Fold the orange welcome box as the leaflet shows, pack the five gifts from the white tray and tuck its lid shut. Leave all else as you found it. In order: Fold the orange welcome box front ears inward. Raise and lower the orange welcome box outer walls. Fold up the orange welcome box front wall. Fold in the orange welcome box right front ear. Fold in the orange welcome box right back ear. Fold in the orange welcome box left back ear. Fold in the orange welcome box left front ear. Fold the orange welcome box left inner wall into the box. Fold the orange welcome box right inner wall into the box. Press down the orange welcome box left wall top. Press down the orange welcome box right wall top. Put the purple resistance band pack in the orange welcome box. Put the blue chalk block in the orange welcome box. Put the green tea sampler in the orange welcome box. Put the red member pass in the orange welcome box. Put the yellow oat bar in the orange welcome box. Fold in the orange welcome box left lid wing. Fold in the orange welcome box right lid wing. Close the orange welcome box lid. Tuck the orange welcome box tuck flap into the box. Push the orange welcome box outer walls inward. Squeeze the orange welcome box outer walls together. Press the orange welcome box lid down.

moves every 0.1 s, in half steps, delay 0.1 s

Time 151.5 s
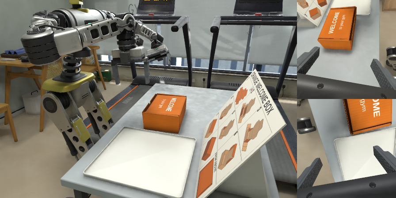C522 R486567446510599497596490474110e429525398 L513574529502560420409535524110e478528635

done
